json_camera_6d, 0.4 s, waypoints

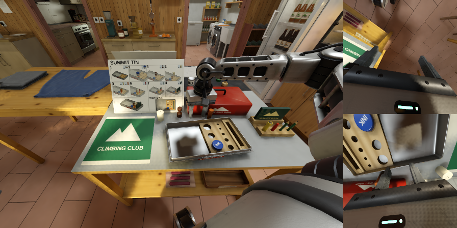R 117 3 524, 0 73 68, -99 9 -10, 50. L -425 184 216, 0 73 68, -91 28 -30, 110. Base. Head -24 43. Camera 469, 0 -73 -68
{"right": {"position": [0.117, 0.003, 0.524], "rotation": [0.131, 0.677, -0.724, -0.991, 0.089, -0.096], "gripper": 0.050}, "left": {"position": [-0.425, 0.184, 0.216], "rotation": [0.413, 0.621, -0.666, -0.911, 0.281, -0.302], "gripper": 0.110}, "base": [0.000, 0.000, 0.000], "head": [-0.424, 0.750]}

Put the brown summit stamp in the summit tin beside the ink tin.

{"right": {"position": [0.052, -0.065, 0.590], "rotation": [0.132, 0.678, -0.723, -0.991, 0.089, -0.097], "gripper": 0.050}, "left": {"position": [-0.425, 0.184, 0.216], "rotation": [0.412, 0.621, -0.666, -0.911, 0.281, -0.302], "gripper": 0.110}, "base": [0.000, 0.000, 0.000], "head": [-0.424, 0.750]}
